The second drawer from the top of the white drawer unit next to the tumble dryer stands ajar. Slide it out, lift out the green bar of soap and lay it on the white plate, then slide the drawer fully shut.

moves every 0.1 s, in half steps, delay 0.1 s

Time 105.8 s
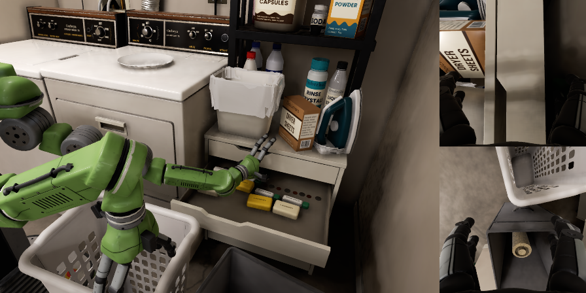C530 R465619331500600500553500585126t518426647i518574647m482574647r482426647e393583341 L553649485573498568499600504126t518590636i518409635m482409636r482582641e433629442

L493492499t500494504i500505504m500506504r500502500
L493490499501500498500i500503503
L493488499t500499500i500501500m500501500r500501500
L493488499t500494502i500509504m500509504r500491504
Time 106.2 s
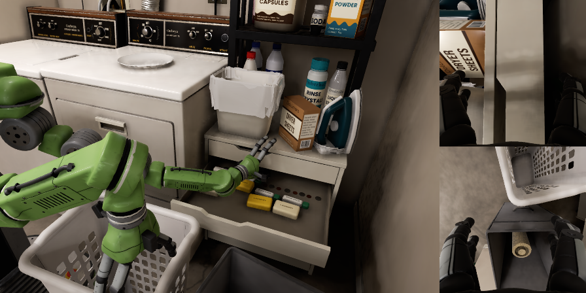C530 R465619331500600500552500585126t518426647i518574647m482574647r482426647e393583341 L553649485573498568499600504126t518583641i518415640m482416641r482582642e431633442

L493490499501500498500t500499500i500502501m500501501r500499500
L492492501t500496502i500508504m500507503r500493503
L490494505501498498500t500491504i500516506m500515505r500485505
L487498510503496497500t500502499i500498499m500497499r500504498
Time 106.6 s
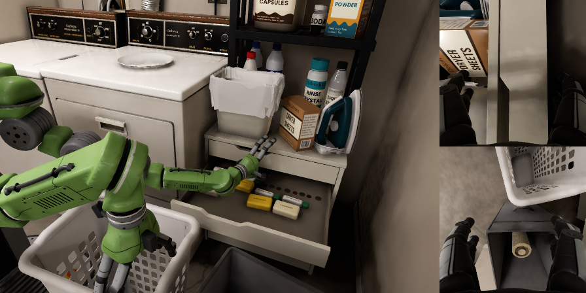C530 R465619331500600500552500585126t518426647i518574647m482574647r482426647e393583341 L552648485573497568500600505126t518580642i518420642m482420643r482578643e430636442

L484496513504494495500
L481498513502494494500t500507497
L481496516502494494500m500496498r500505498
L481498516504494495500
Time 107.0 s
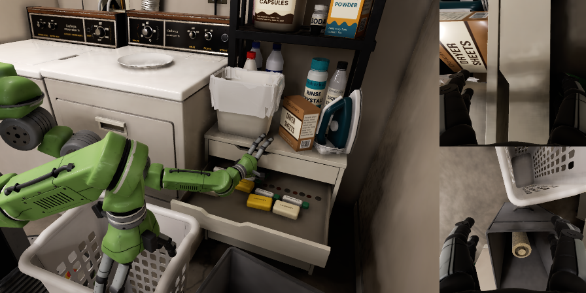C530 R465619331500600500552500585126t518426647i518574647m482574647r482426647e393583341 L550648487570494571503600506126t518582642i518419642m482419642r482581642e430636443

L481496516504494495500i500499500
L483498514502496494500
L484498513502496494500
L485496511504494495500
